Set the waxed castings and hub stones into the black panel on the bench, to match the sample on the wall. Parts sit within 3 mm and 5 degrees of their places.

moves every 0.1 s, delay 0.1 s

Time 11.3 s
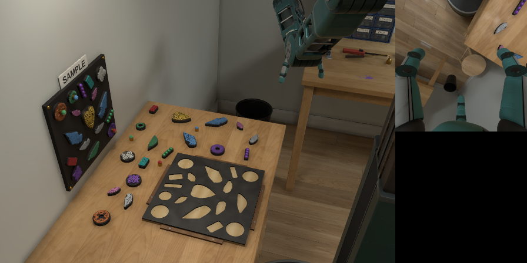C537 R590669564500600500404500529148t500416653i573542653m427542653e577620503

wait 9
R499500499
R494499498502496500500t500506500i495497500m505497500
R487498494504492500500t500512500i490494500m510494500
R476498487503485500500t500511500i490494500m510494500
R467499479502480500500t500508500i491495500m509495500
R456498471502473500500t500506500i491495500m509495500
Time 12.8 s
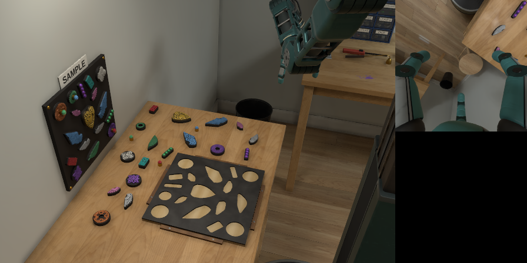C537 R585669561499600503402499518130t500427653i563537653m437537653e574624498

R449498465503469500500t500505500i491495500m509495500
R445498460502467500500t500506500i491495500m509495500
R446499458501468499500t500507500i491495500m509495500
R448500456500468499500t500508500i490494500m510494500
R450500454499468499500t500508500i490494500m510494500
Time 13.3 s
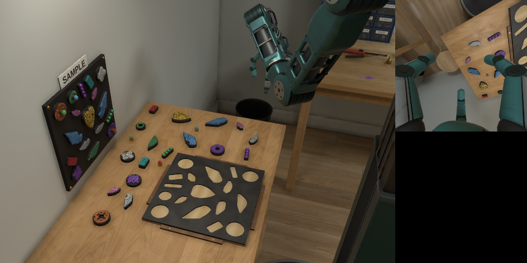C537 R560668543498600507406500466103t500437653i550529653m450529653e567636477

R451500452498469499500t500508500i490494498m510494498
R452500451497469499500t500508499i490494492m510494492
R454500450497470499500t500508500i491495490m509495490
R455500449497470499500t500510498i496497493m504497493
R456501447497470499500t500512492i498499496m502499496
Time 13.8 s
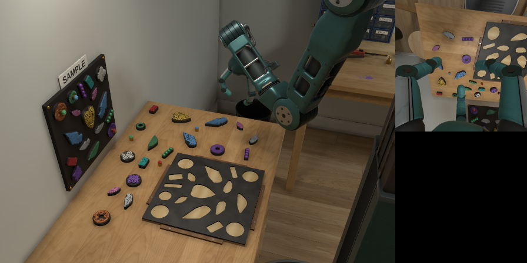C537 R536667518498600503438502422069t500450652i533519646m467519646e566641460

R457501446498470499500i500500499m501500500
R458500445498470499500t500506501i491495496m509495496
R459499445498470500500t500500501i500500499m500500499
R460499444498470500500t500503497i499499500m500500499
R461499442499470501500t500508494i494497498m505497498
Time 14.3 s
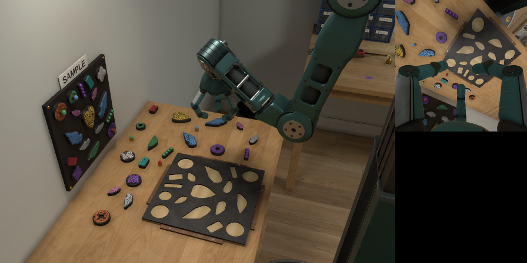C537 R515667490501600501487501401051t500462648i527516641m473516641e565642450

R462499441499471501500t500501496i503501501m498501501
R463500441499471501500t500498498
R465500440499470500500m495503502
R467500439499470500500
R469499437498470500500
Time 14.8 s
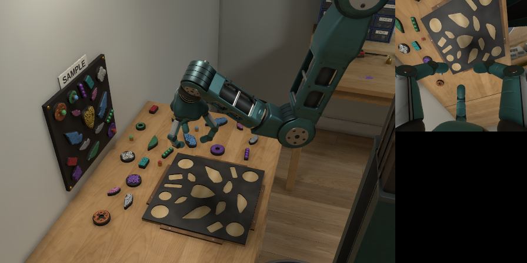C537 R497667460500600501539501408055t500464642i531518642m470518642e561641444

R470499436498470501500
R472499436498471501500
R474499435499470500500
R477498435499470500500
R478498434499469500500
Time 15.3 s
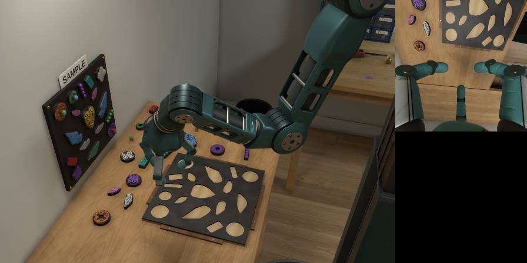C537 R483666427500600501580500441056t500464642i531518642m469518642e553638435

R480499433498469500500
R482499433498469500500
R486499437499470500500
R488499444499473501500
R491499454498478501500
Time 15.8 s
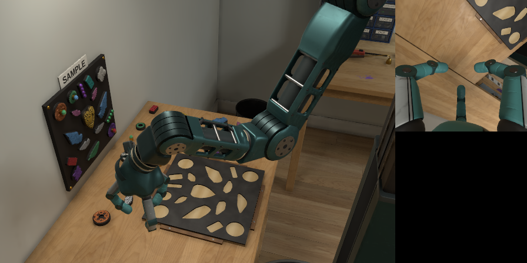C537 R474666394501600501600499491056t500464642i531518642m469518642e544632423

R493499465498483500500
R496499477499489500500
R497499487499494500500
R499499494499497500500
hold
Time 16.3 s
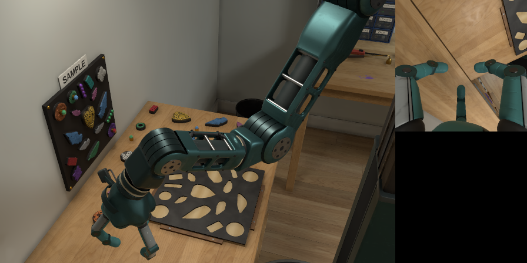C537 R472665377500600501598500519056t500464642i531518642m469518642e540628417

hold
hold
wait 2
B500500494
B500500483
B500500468
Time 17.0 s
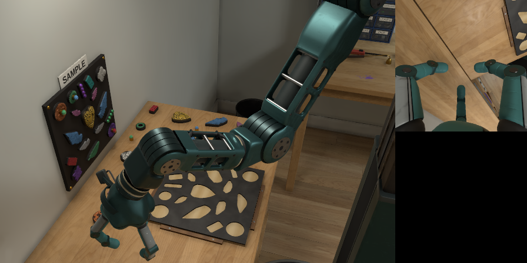C537 R471665377500600500598500519056t500464642i531518642m469518642e540628417

R499500501 B500500455
R499500502 B500500444
B500500436
B500500428
R500500501 B500500423
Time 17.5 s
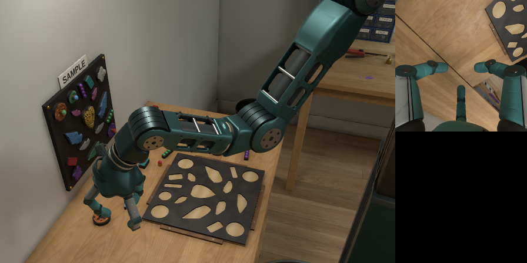C537 R463665399500600500600500503056t500464642i531518642m469518642e537628427

B500500419
B500500418
B500500420
B500500424
B500500429
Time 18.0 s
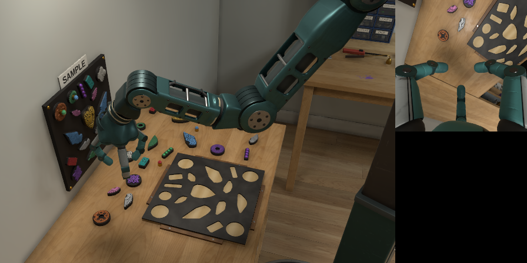C537 R457665439500600500597500475056t500464642i531518642m469518642e536628445

B500500436
B500500445
R500500499 B500500457
B500500470
R500500498 B500500483
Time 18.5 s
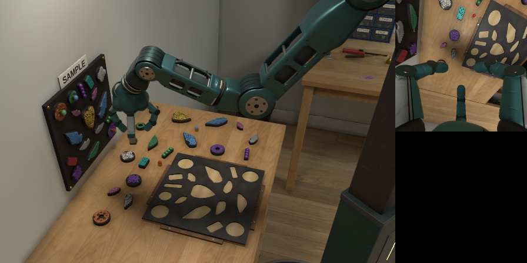C537 R461665469500600500589500455056t500464642i531518642m469518642e539628458

hold
R500500498
hold
hold
hold
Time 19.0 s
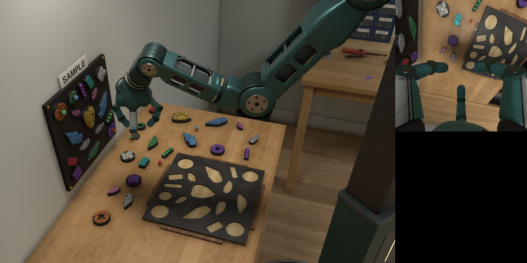C537 R461665473500600500588500452056t500464642i531518642m469518642e540628459

hold
R500501500
R500505500e500505500
R500511500e500512500
R500518500e500519500
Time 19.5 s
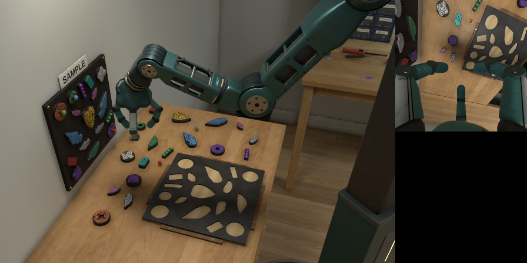C537 R461667472500600500588500452056t500464642i531518642m469518642e540629459

R500523500e500522500
R500528500e501524500
R500527500e501524500
R500525500e501523500
R500521500e500522500
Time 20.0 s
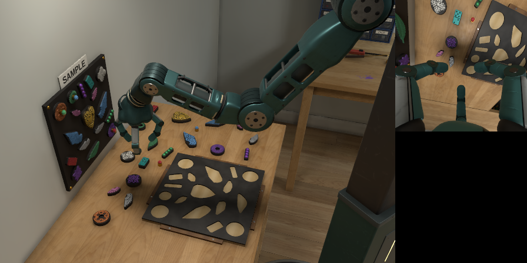C537 R461680472500600500588500452056t500464642i531518642m469518642e540640459

R500521500e500522500
R500521500e500522500
R500522500e500522500
R500521500e500522500
R500522500e500522500
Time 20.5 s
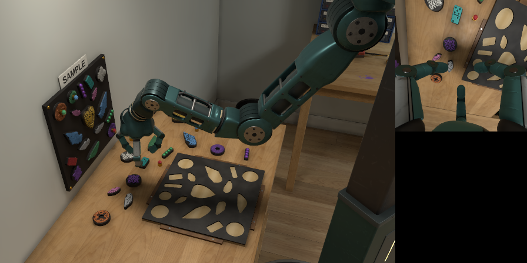C537 R461691472500600500588500452056t500464642i531518642m469518642e540651459

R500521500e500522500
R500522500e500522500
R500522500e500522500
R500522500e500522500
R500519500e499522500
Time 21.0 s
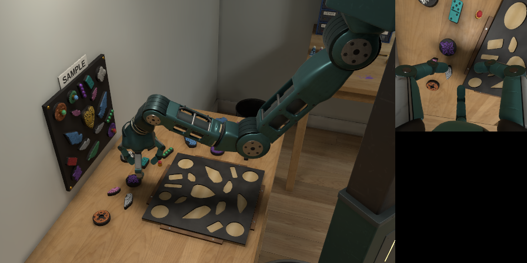C537 R461702472500600500588500452056t500464642i531518642m469518642e540662459

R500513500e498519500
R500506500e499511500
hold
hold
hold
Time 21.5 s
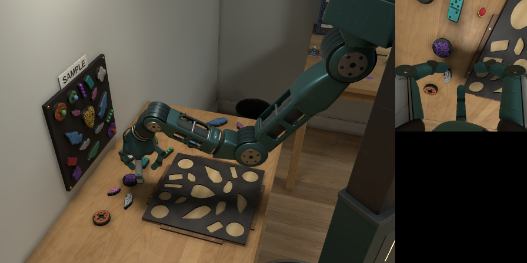C537 R461707472500600500588500452056t500464642i531518642m469518642e539670459

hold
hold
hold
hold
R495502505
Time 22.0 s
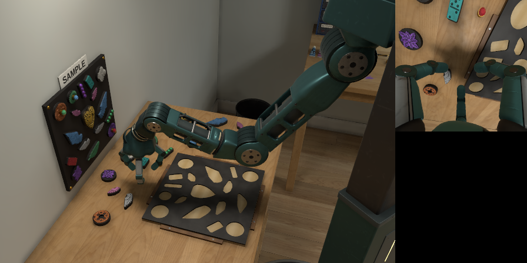C537 R461707472500600500588500452056t500464642i531518642m469518642e540670459

R489505510
R481510516
R477514519
R481518517500501500500
R488520510
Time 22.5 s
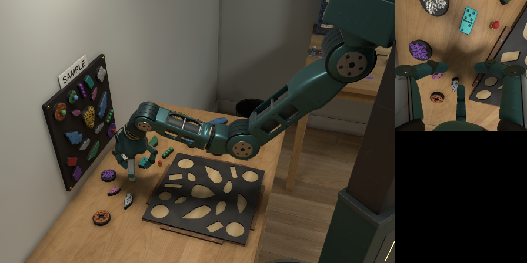C537 R454712479501600500588499452056t500464642i531518642m469518642e534666462

R494517505
R498511502
hold
hold
hold
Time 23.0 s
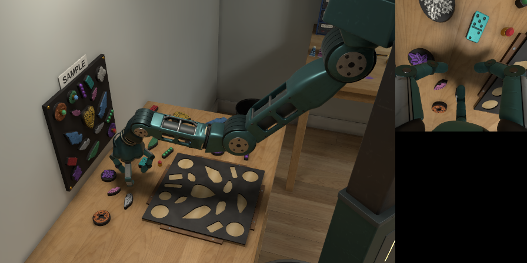C537 R451718481501600500587499451056t500464642i531518642m469518642e532663463

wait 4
R500493500t500497504i503501504m497502504
R500485499500501500500
R501477492500507500500
R504474483500514500500
R507481470500526500500
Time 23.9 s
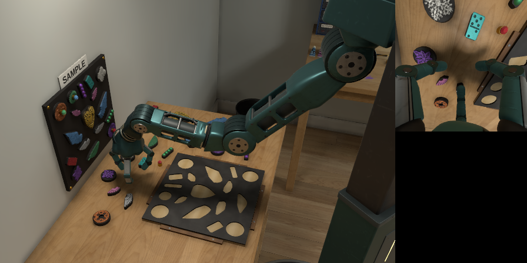C537 R452712480500600500586500448063t500461646i534520646m466520646e532663463

R509491460500535500500
R509498458501538499500
R508500462501535499500
R507501469500529499500
R505500476500522500500
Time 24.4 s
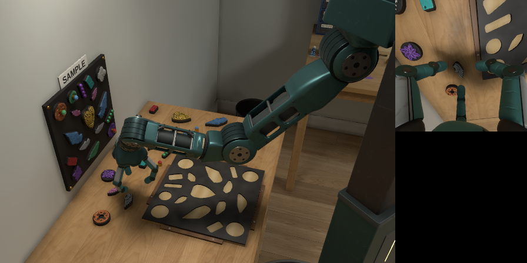C537 R456707462500600500546500411063t500461646i534520646m466520646e529661451

R504500485500514500500
R502500491500508499500
R501500496500504499500
hold
hold
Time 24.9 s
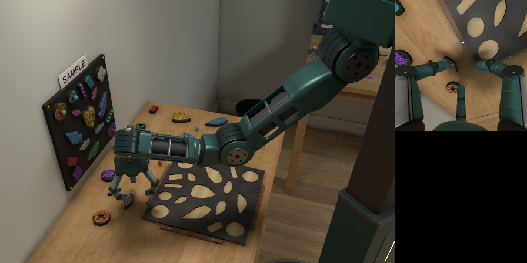C537 R458707454500600500523500403063t500461646i534520646m466520646e526658446

B501500500
B509500500
B523500500
B539500500
B551500500
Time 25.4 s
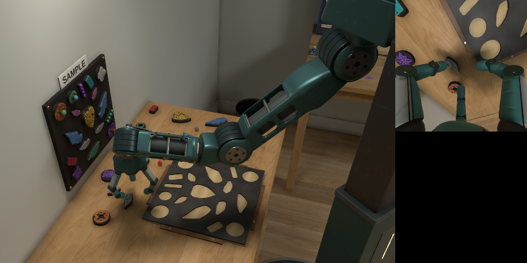C537 R456707457500600501522501403063t500461646i534520646m466520646e524658450

B557500499
B556500500
B548500500
B534500500
B517500500
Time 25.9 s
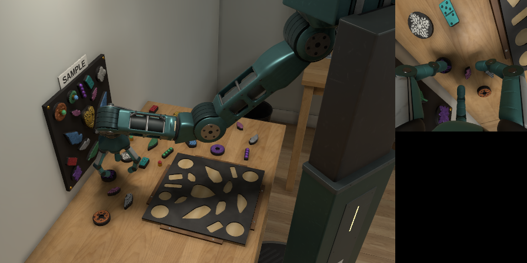C537 R441708480500600500522500403063t500461646i534520646m466520646e510658472

hold
hold
hold
hold
hold
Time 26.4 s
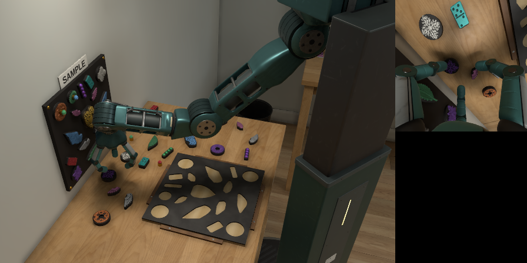C537 R439707483500600500522500403063t500461646i534520646m466520646e507658475

hold
hold
hold
R493501502501500502500
R486504505501500504500
